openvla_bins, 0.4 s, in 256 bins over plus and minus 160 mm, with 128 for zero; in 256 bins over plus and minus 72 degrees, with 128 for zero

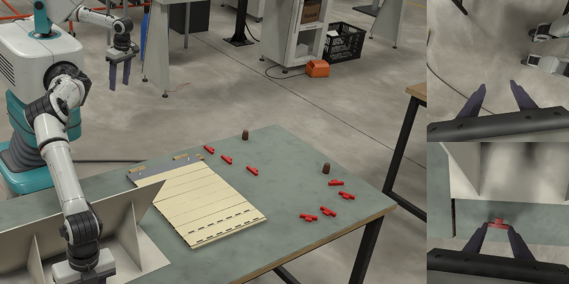R -296 404 1174, -8 86 50, 86 -19 47, 56. L -394 -240 2087, -17 82 55, -55 38 -74, 68. Base. Camera 1006, 8 -86 -50

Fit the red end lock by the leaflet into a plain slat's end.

134 67 92 128 128 128 99 128 128 128 128 128 128 134 128 128 128
